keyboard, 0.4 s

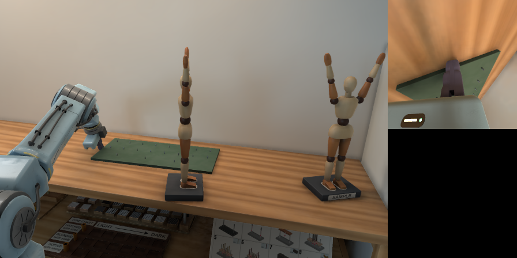R -370 525 1211, 13 94 33, 10 -34 94, 0. Camera 541, 1 34 94, 100 -2 0

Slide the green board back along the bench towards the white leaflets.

> d36 f1 s6 l1
